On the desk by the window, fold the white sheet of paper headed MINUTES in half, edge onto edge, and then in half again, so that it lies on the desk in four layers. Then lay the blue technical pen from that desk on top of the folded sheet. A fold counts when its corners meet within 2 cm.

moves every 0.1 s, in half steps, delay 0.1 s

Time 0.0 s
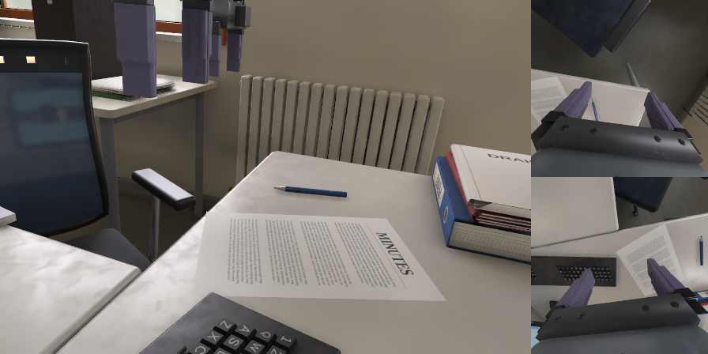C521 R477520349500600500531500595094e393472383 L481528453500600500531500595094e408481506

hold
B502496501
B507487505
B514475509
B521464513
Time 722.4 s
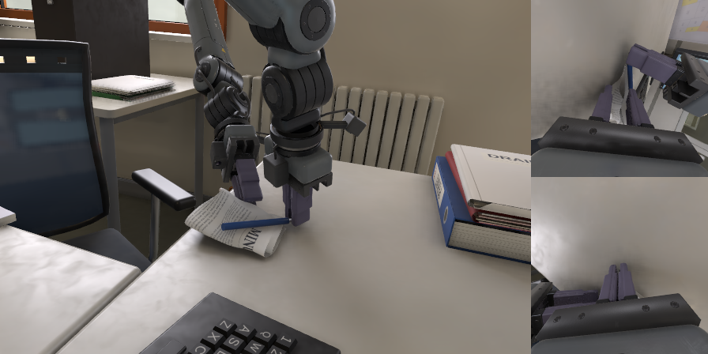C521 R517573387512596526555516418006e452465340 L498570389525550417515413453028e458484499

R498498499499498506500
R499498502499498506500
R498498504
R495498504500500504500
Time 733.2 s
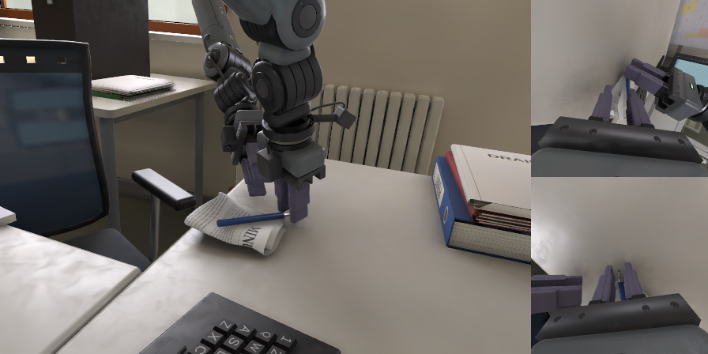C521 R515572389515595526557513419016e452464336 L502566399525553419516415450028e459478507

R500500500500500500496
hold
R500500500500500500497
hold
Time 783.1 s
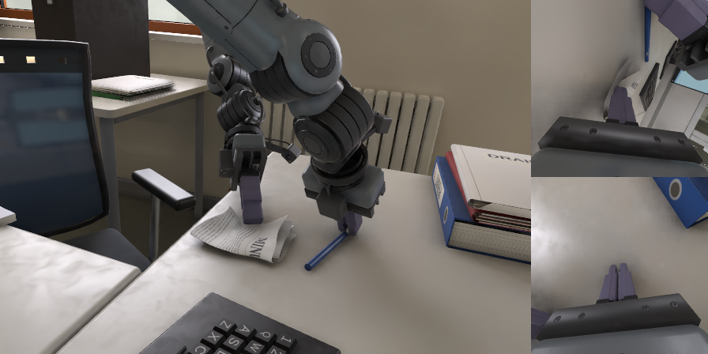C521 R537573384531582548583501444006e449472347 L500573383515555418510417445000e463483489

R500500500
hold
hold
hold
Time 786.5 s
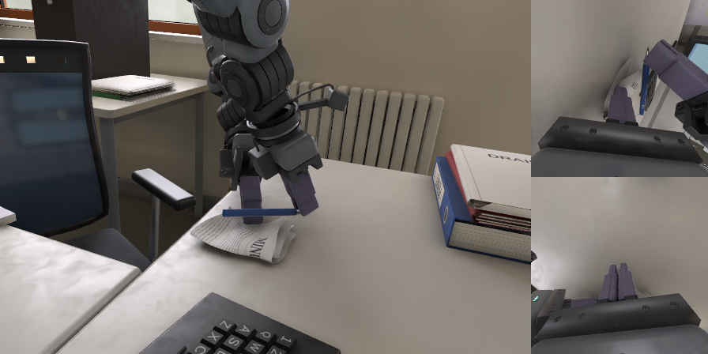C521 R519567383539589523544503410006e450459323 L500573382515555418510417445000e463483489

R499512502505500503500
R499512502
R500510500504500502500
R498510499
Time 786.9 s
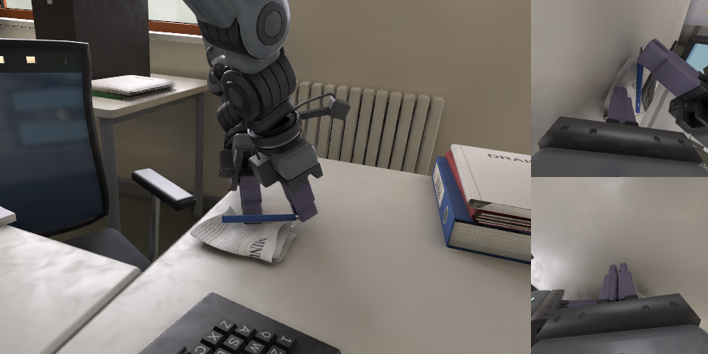C521 R519569383538589526544507411006e450461324 L500573382515555418510417445000e463483489

R498510499
R499508502
hold
R500500500
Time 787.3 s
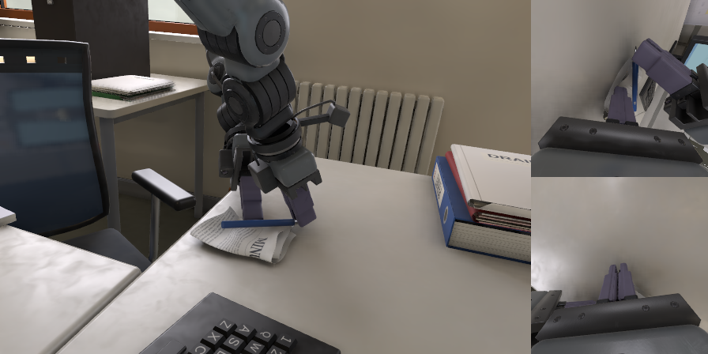C521 R519571383537589526544508411006e449462324 L500573382515555418510417445000e463483489

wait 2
R500502500
R500502500503500499500
R500504500
R498506499501500498500
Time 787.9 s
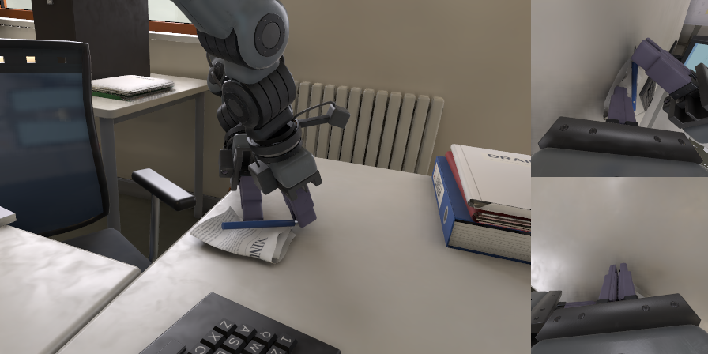C521 R519571383538589527544509411006e449463324 L500573382515555418510417445000e463483489

R500506500
R500504500501502498500
hold
hold
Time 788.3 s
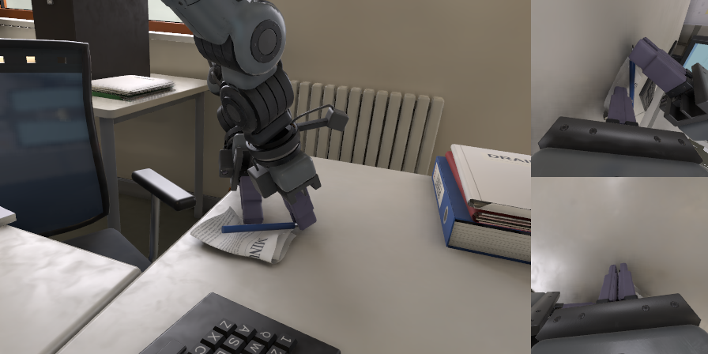C521 R519572383539588527544509410006e449464324 L500573382515555418510417445000e463483489

hold
hold
hold
R497502501
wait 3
L497498501500500500500
L499494502498500499500
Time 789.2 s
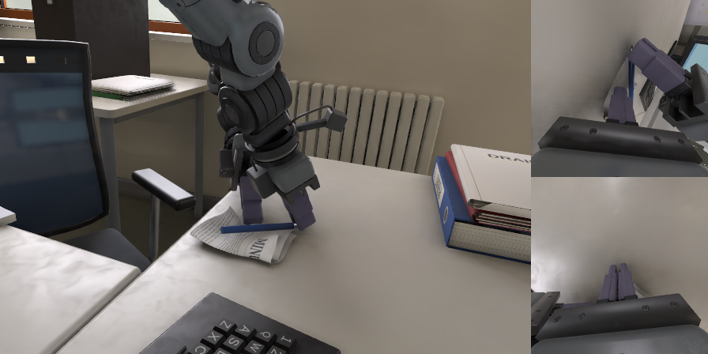C521 R519572383539588528544509410006e449464324 L500573382515555418510417445000e463483489

L500488504496500500500
L499482506496498500500
L499482511
L499484515496496498500
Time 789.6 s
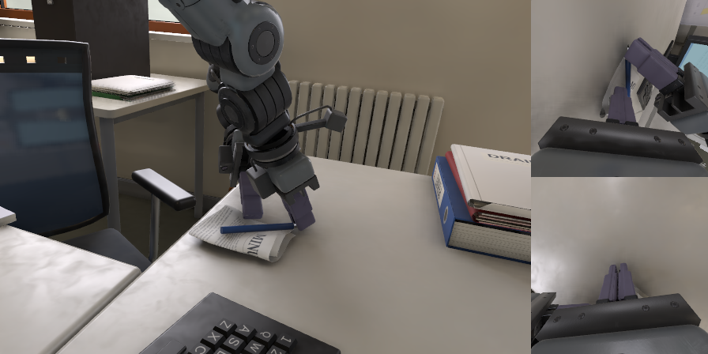C521 R519572383539588528544509410006e449464324 L499571383515553417510416448000e463482492

L498486517496496500500
L496490520497498501500
L496490520498498499500
L498494521498496499500
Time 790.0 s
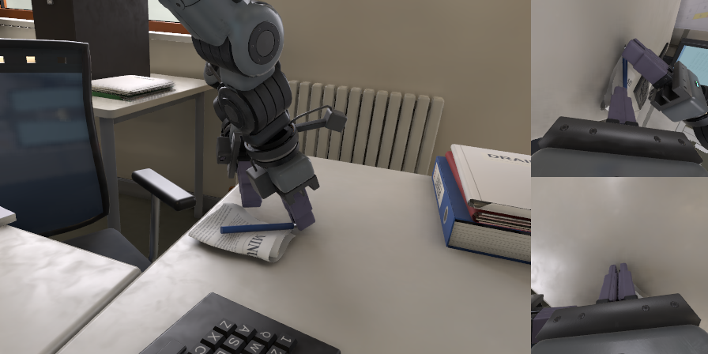C521 R519572383539588528544509410006e449464324 L499568387517552416511414450000e462481497

L496496520500496500500
L497498519500496500500
L499498515
L499500511500498500500
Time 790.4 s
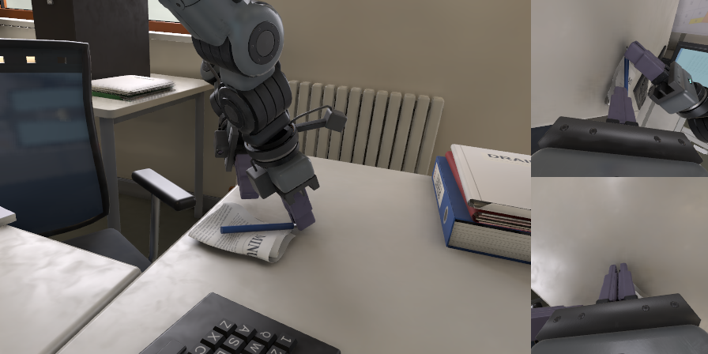C521 R519572383539588528544509410006e449464324 L498566392520551417512414450000e460480502

L499500506
hold
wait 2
R500500500500500500511
hold
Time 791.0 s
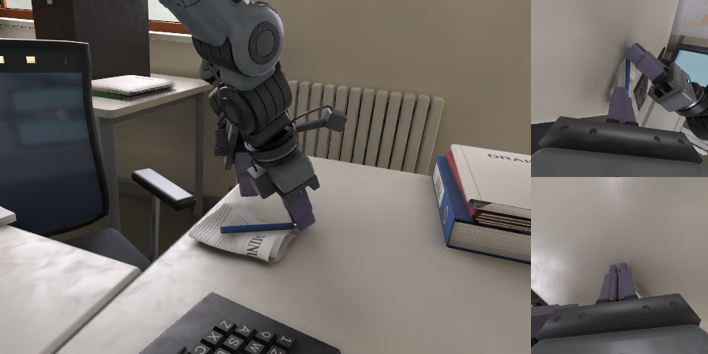C521 R519572383539588528544509410006e449464324 L498566393521551417513414450000e460480503

hold
hold
hold
hold
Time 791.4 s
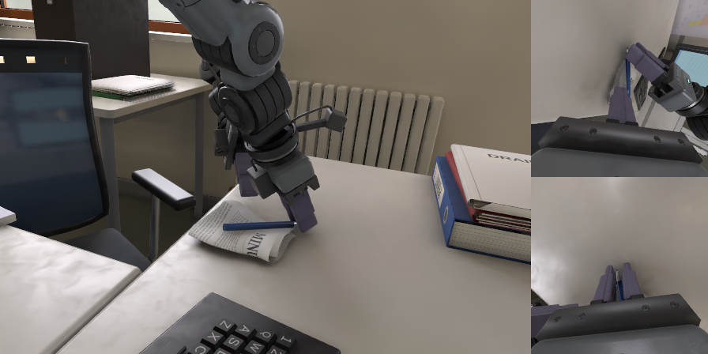C521 R519572383539588527544509410017e449464324 L498566393521551417513414450000e460480503

hold
hold
R500494500499498502500
R502490501498498504505
R504486502496500507500
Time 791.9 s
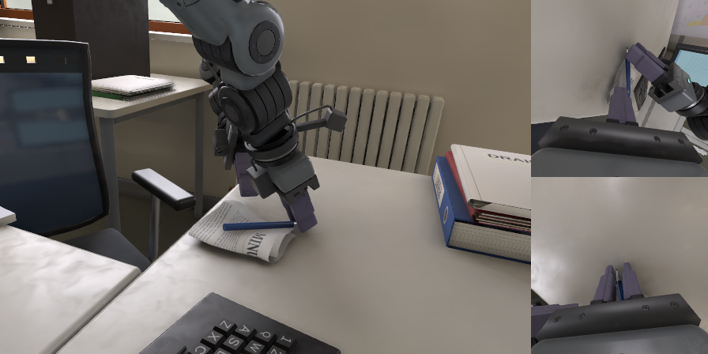C521 R519572383538588527544509411017e449463324 L498566393521551417513414450000e460480503

R502486501496500512519
R499486502496498516500
R496488503497498519531
R496490503497498519500
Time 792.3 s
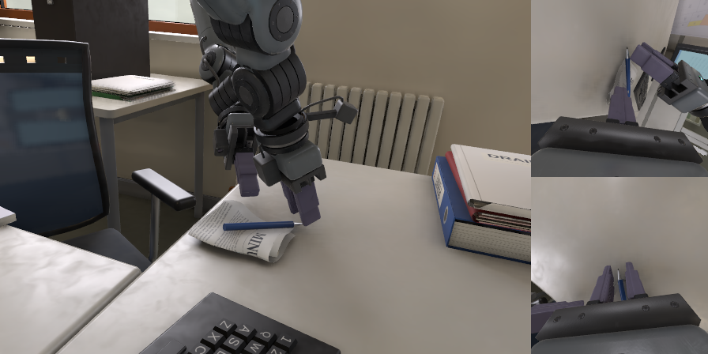C521 R519569384531592525544510411031e451461327 L498566393521551417513414450000e460480503

R496494503496498516510
R496498503498498512500
R496498503498500508500
hold
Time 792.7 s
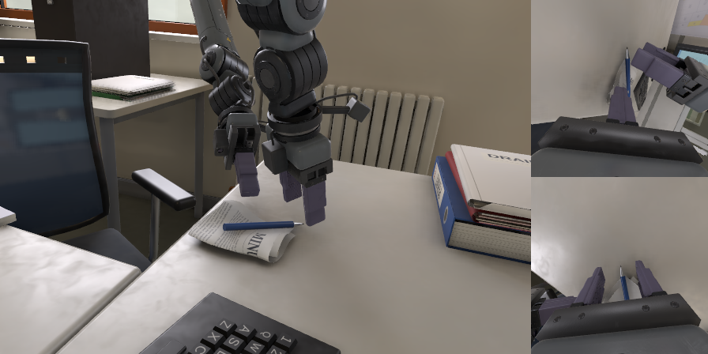C521 R518567384519595524544513411056e453459333 L498566393521551417513414450000e460480503

hold
hold
hold
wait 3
R504500497499502502490 L504502497500504500510
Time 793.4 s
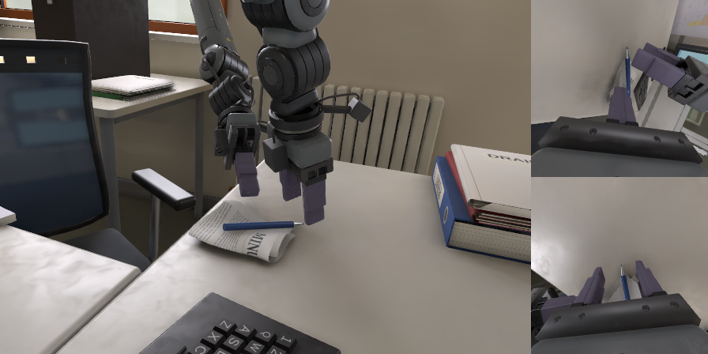C521 R518567384518596523544513411056e454459334 L498566393521551417513414450000e460480503

R506498494497504501473 L507502495500506500500
R506498489496508500500 L513500493500510500500
R506498485493514501460 L514502491500514500515
R505498482492518502465 L515504492500516500500
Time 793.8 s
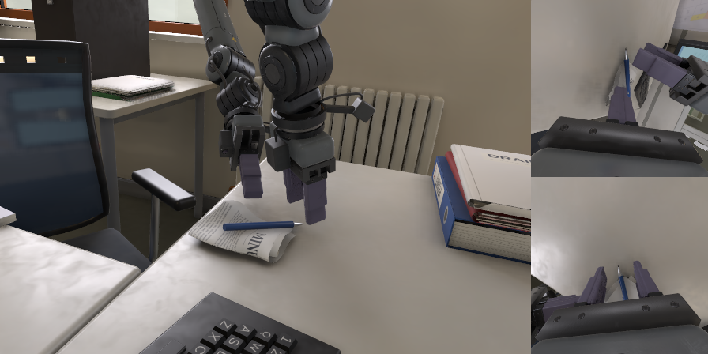C521 R519567383518596520539511409042e454458335 L500567392516551416510414450003e461480501

R505498482491520504473 L513504493500516500507
R500500479491526504500 L513506493500518500500
R495502479491530504494 L512506491500520500500
R494506474493534505500 L509508487500520500500
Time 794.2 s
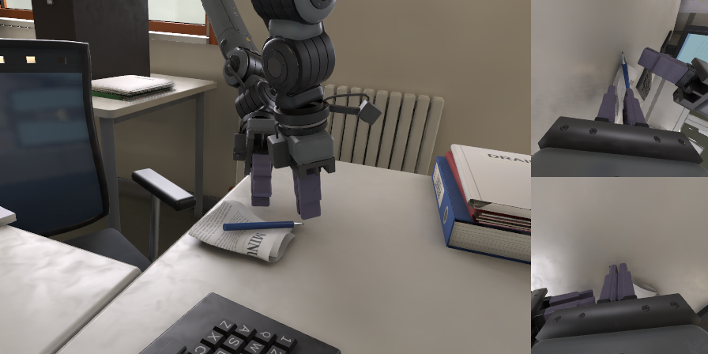C521 R520567379518598510522506403000e454458337 L503568391504551414503414449018e464478495

R493510476493536505500 L507508483500520500500
R493514483492528507500 L502510483500516500500
R494516490493520505500 L500506484500510500503
R495516497494512503500 L498504487502506501500
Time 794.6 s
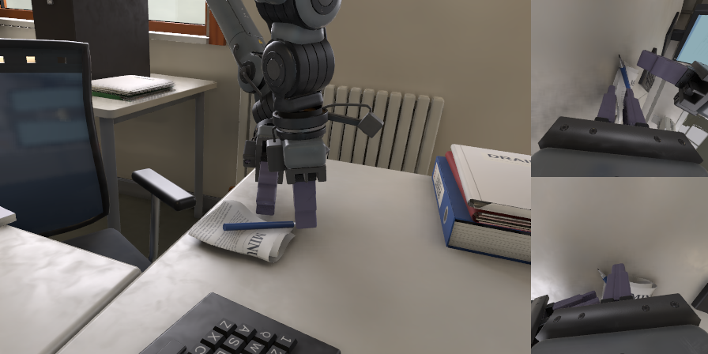C521 R518569374515599501499501400000e454461340 L504570387493551414496414449018e467479486

R496514498495506502500 L499504488
R500508500
hold
R500500500 L500500500
